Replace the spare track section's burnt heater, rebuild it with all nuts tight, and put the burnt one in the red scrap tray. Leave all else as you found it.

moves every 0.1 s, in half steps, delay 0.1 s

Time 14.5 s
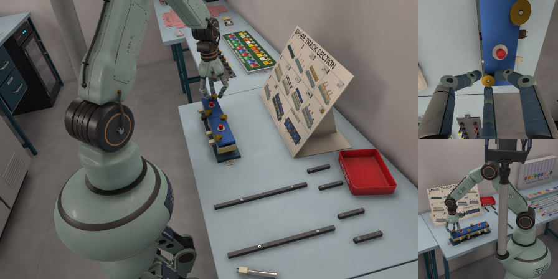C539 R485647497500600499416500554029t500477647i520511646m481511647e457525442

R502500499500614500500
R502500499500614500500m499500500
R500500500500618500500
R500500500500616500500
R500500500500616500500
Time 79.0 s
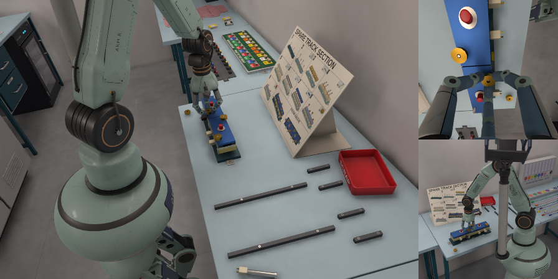C539 R480646470500600500401500516019t500483646i516508646m485509646e453515426

R500500500500392500500
R498500501500392500500
R498498501500400500500
R500496500500438500500i481491490
R499496498500476500500
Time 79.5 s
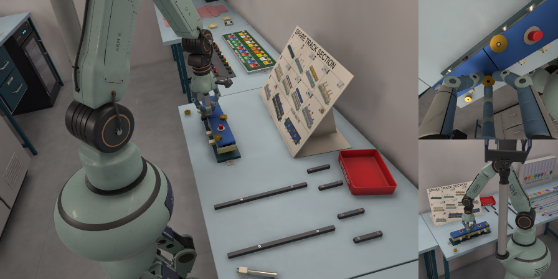C539 R480646470500600499430500429019t500483646i516508646m485509646e453514426

R499496498
R500498500
hold
hold
hold
R500484500
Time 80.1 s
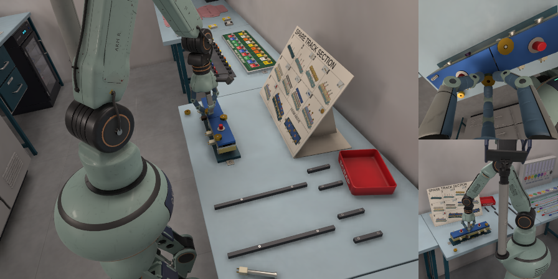C539 R480646470500600500433500425019t500483646i516509646m485509646e453514426

R498470501500502500500
R496460502500510500500
R493460503500520500500
R482468508500526500500
R471484513500532500500
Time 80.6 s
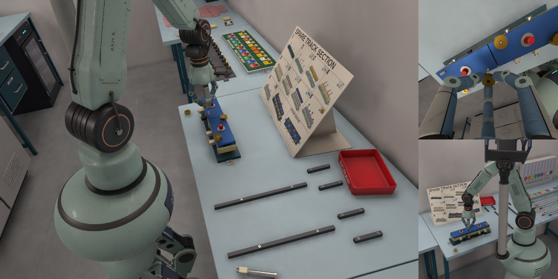C539 R478637470500600500426500433019t500483646i516509646m485509646e448510420

R460506517500546500500
R449524524500562500500
R446538532500580500500t500514493i481491489m519489488
R446548536501592502500
R446550532501594502500
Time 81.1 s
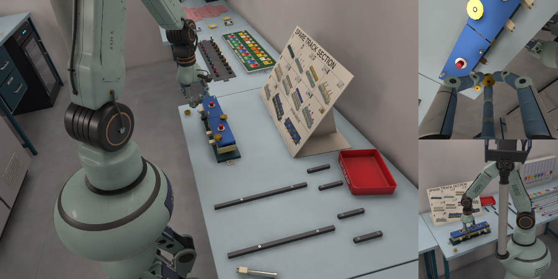C539 R465642477501600499401500485019t500483646i515509646m484509646e446513428

R447546525500588500500
R457542523500576500500
R471542523500564500500
R495544528503556501500
R512546532503552501500
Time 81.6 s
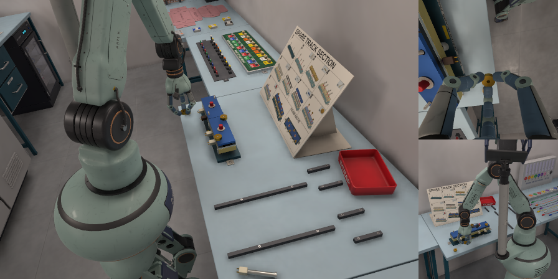C539 R454655484500600499416501554019t500483646i515509646m484509646e446520441

R515540524500538500500
R510532513500522500500t500511494i484492491m517491490
R505526507500510500500t500510496i486493493m516493492
R502520499t500509496i487493493m515493492
R502510499
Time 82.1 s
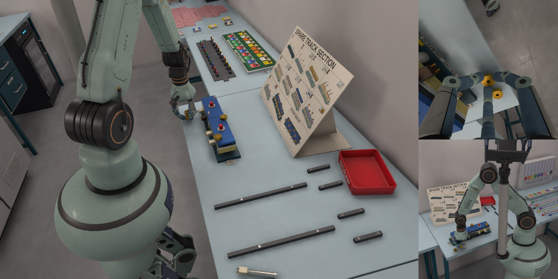C539 R457664489500600499432500574019t500483646i515509646m484509646e449526449

R500502500502500499500
Rt500510495
Rt500511495i485492492m516492492
Rt500509496i489494494m512494494
Rt500503499i496498498m504498498
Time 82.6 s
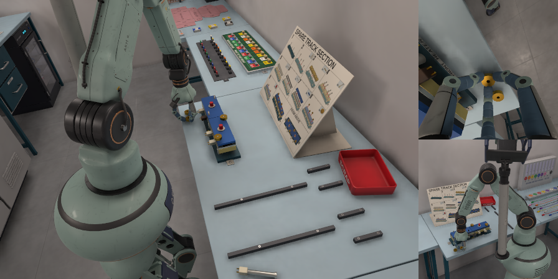C539 R457665489500600500432500574019t500483646i515509646m484509646e449526449

Rt500499500i501501500m499500500
Rt500496500i503501500m498501500
Rt500496500i503502500m497502500
Rt500497500
Rt500498500
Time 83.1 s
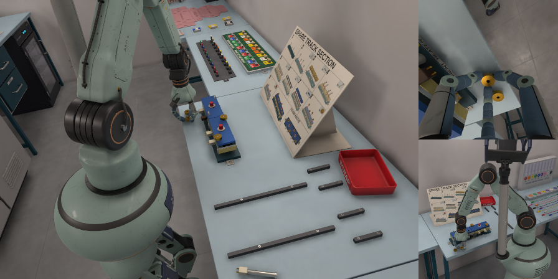C539 R457665489500600500432500574028t500478646i519511646m481511646e449526449

Rt500498500i501501500m499501500
Ri501500500
Rm499501500
R500496500
R500480500500506500500
R499460498500516500500
R494448492500544500500
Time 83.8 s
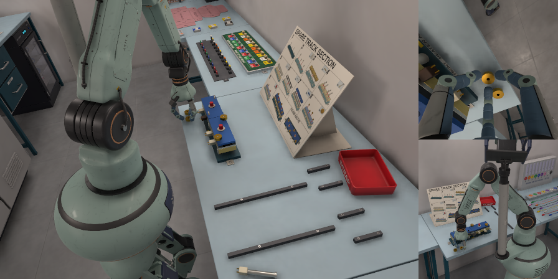C539 R457661489500600500437500577031t500477646i520512646m479512646e448524446

R492448486498574501500
R498450481498592501500
R509456476500598500500
R520462476500602500500
R526468478500602500500
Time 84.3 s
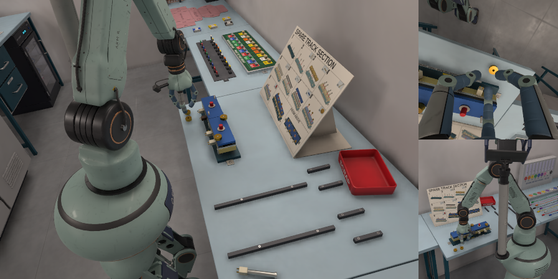C539 R458648483500600500515500599031t500477646i520511646m479512646e445515434

R528472479500602500500
R527472482498602501500
R525474483500602500500
R524474481500602500500
R524476481500602500500
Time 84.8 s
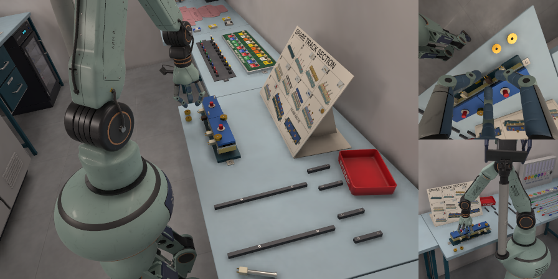C539 R465640478500600501590500543031t500477646i520511646m479512646e445512426

R526478480498604501500
R528482479498602501500
R530486479499602498500
R534490477499602498500
R534494477500600500500
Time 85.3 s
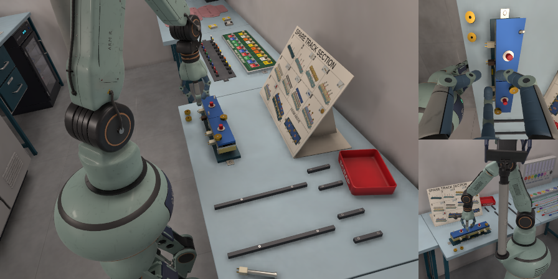C539 R474635472500600500586500449031t500477646i520511646m479512646e446510420

R535500476500602500500
R537504475499602498500
R539506475497602499500
R541510474500602500500
R541512474500594500500
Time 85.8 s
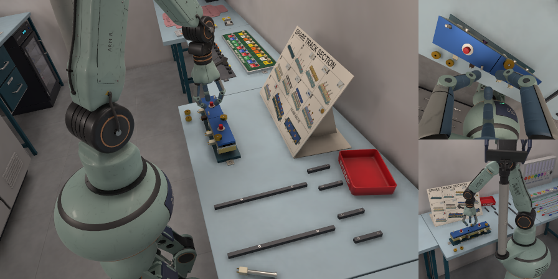C539 R484637465500600500506500400031t500477646i520511646m479512646e450510418

R541514474499586498500
R538512477499568498500
R530510483500548500500
R515508489500526500500
hold
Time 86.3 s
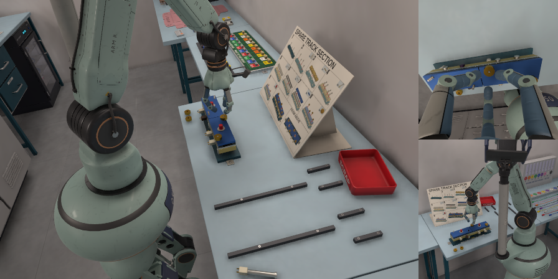C539 R493640460500600500452500412031t500477646i520511646m479512646e455512418

R500500500
hold
hold
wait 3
R500518500500502500500
R500536500497502499500
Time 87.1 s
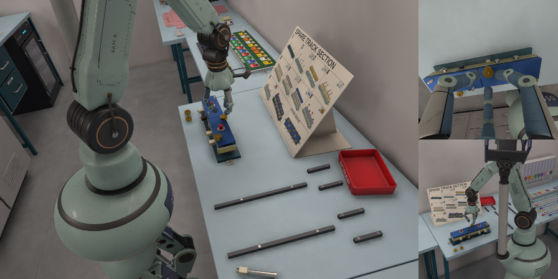C539 R493640460500600500452500412031t500477646i520511646m479512646e456513419

R500538500
R500530500
R499516498
hold
hold
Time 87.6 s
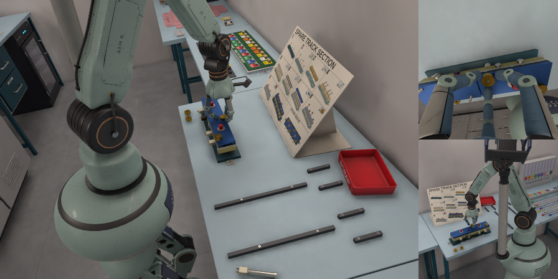C539 R493648460501600499451499413031t500477646i520511646m479512646e459515422

hold
Rt500504500i497498500m504498500
R500500500500498500500
R500500500500496500500t500504500i497498500m504498500
R500500500500494500500t500504500i497498500m504497500
R500500500500486500500t500499500i497498500m504497500
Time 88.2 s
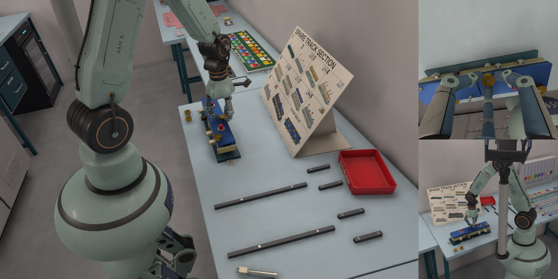C539 R493648460501600499454499411023t500480647i517510646m483510647e459515422

R500500500500476500500i496498501m500499500
R500500500500458500500t500504498i496498498m505498497
R500500500500440500500t500511496i489494494m513494493
R500502500501416502500t500513495i487492492m516492492
R501500502501398502500i488491492
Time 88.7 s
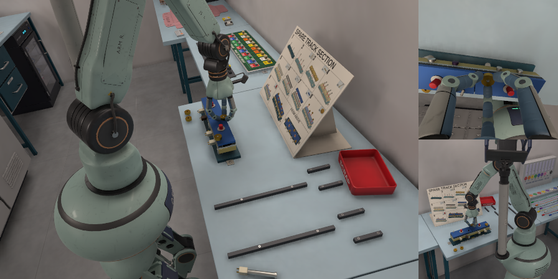C539 R493648460501600499501499400020t500482646i514510646m484508646e459515422

R500500500502390499500t500511495i487490492m515492492
R500500500502390499500t500513494i486488490m518491490
R500500500500390500500t500514493i484487489m519490488
R500500500500388500500t500515493i483487489m520489488
R500498500500388500500
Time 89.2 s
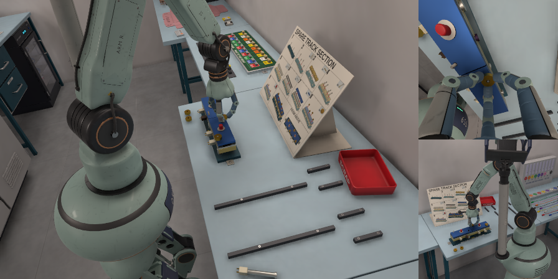C539 R493648460501600501587500451019t500482646i514510646m485508646e459515422

R500498500500388500500m519489489
R500500500500390500500
R500500500500390500500
R500498500500388500500
R500498500500388500500
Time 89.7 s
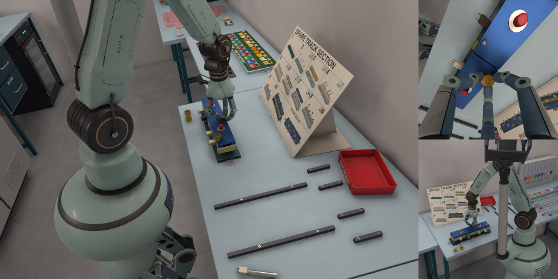C539 R493648460500600501585500553019t500482646i514510646m485508646e459515422

R500500500500390500500
R500498500500386500500
R500498500500390500500i484486489
R499500498500388500500
R499498498500388500500
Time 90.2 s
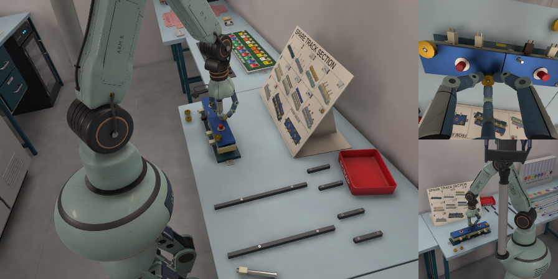C539 R493648460499600500496500600019t500482646i514510646m485508646e459515422

R499498498500388500500
R500500500500388500500
R500498500500388500500
R499498498500390500500
R499500498500388500500
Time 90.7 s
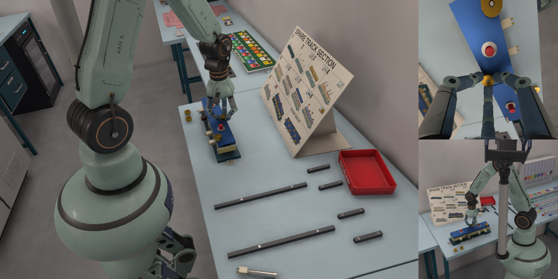C539 R493647460500600500411500545019t500482646i514510646m485509646e459515422

R502498499500390500500
R502498499500388500500
R502498499500390500500
R502498499500396500500
R502498499500436500500
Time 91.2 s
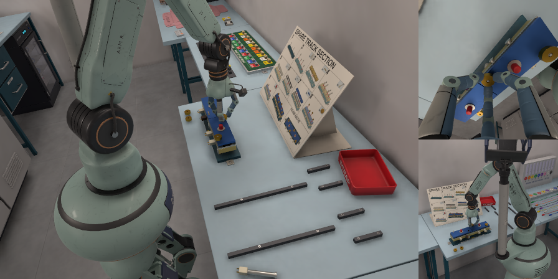C539 R493647460500600499416500446019t500482646i514510646m485509646e459515422

Rt500516492i485486490
hold
R502500499500500500500
hold
hold
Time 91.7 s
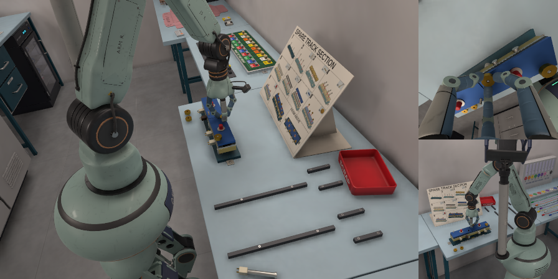C539 R493647460500600499422500437019t500483646i514510646m485509646e459515422

R500498500500516500500t500512494i488490493m515492492
R502498499500534500500t500504498i496496498m505497498
R502500499500568500500t500499500i500501500m499500500
R502500499500600500500t500497500i502502500m497501500
R502500499500614500500t500497500
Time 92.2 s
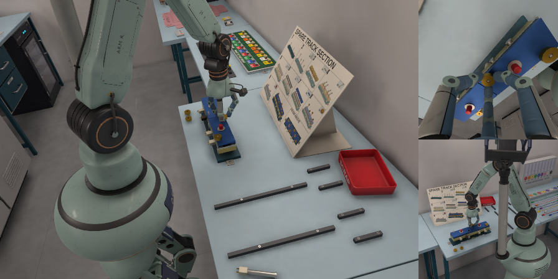C539 R493647460500600499402500481023t500480646i516511646m483510647e459515422

R500500500500618500500
R498500501500618500500
R500500500500616500500
R500500500500616500500
R500500500498614501500t500499500i502500500m499501500
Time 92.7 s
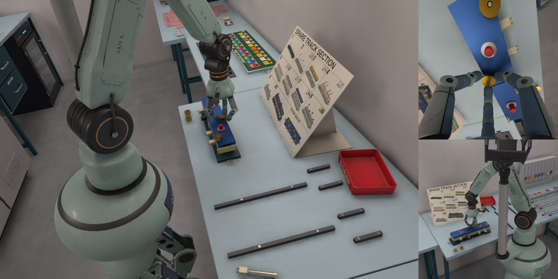C539 R493647460499600500440500580026t500479646i517512646m482510646e459515422

R500500500498616501500
R500500500500618500500
R500500500500618500500i501500500
R500500500500616500500i501500500m499500500
R500500500500616500500
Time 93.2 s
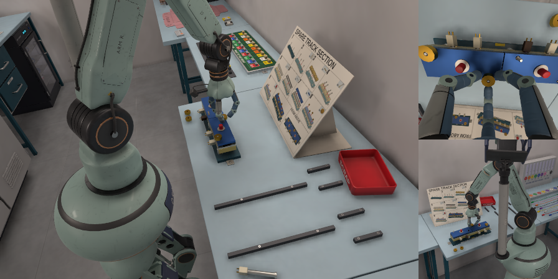C539 R493647460499600500544500590029t500478646i519512646m481511646e459515422

R500500500500616500500i501500500
R500500500500616500500
R500500500500614500500
R500500500500616500500
R500500500500616500500
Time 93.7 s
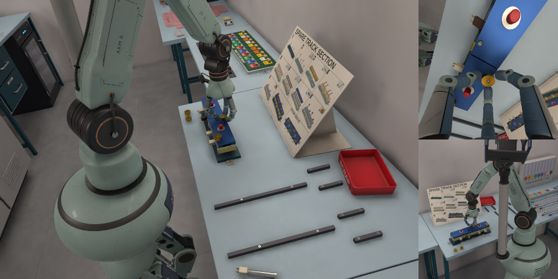C539 R493647460500600501600500501029t500478646i520512646m480511646e459515422

R500500500500618500500
R500500500500616500500
R500500500500614500500
R500500500500616500500
R500500500500616500500
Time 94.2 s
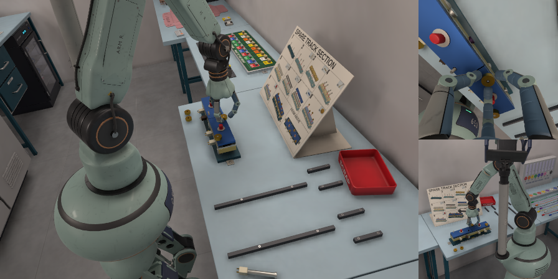C539 R493647460501600500545500411029t500478646i520512646m480511646e459515422

R500500500500614500500
R500500500498618501500
R500500500498608501500
R500500500499564498500
R500498500499524498500
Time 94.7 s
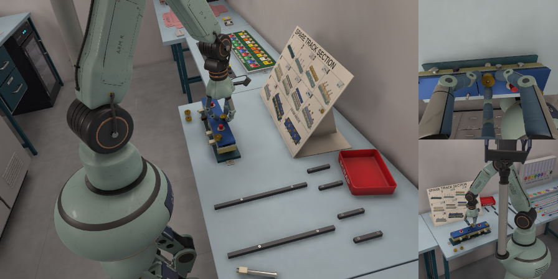C539 R493647460501600499454500411029t500478646i520512646m480511646e459515422

R500498500500504500500
R500500500
hold
Rt500504500i496498500m504498500
R500500500500498500500
Ri496498500m504498500
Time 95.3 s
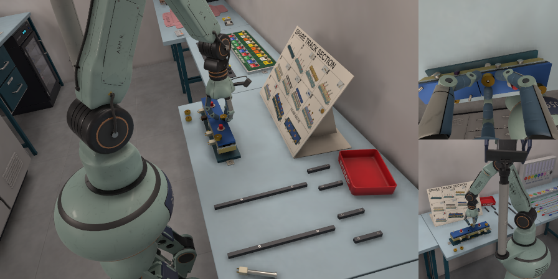C539 R493647460501600499453500412026t500480646i518511646m482510646e459515422

R500500500500494500500t500499500i496497500m500501500
R500500500500488500500i496497500
R500500500500472500500t500504499i496497498m506497498
R500500500500452500500t500509497i490494494m512493495
R501500502500422500500t500508497i492494494m510494495
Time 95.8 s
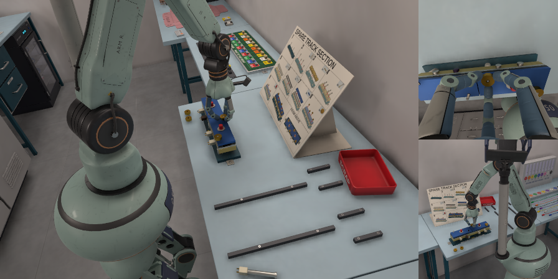C539 R493647460501600499468500405021t500481646i515510647m484510646e459515422

R501500502500398500500t500508496i490493494m510494495
R500500500500388500500t500510496i489491494m512493494
R500500500500386500500t500511495i487490492m514491492
R498500501500386500500t500512494i485489491m516491491
R498498501501386502500t500514493i484488489m518490489
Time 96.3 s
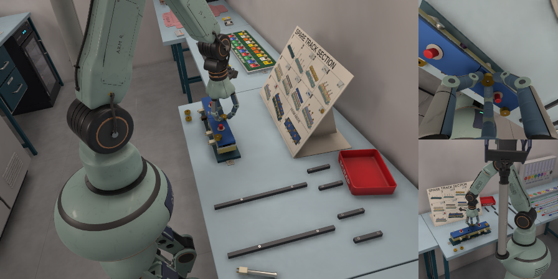C539 R493647460501600500561499420019t500482646i514510646m485509646e459515422

R500498500501386502500t500515493i483487489m518489489
R500500500500386500500
R498498501500386500500
R500498500500386500500
R499498498500388500500
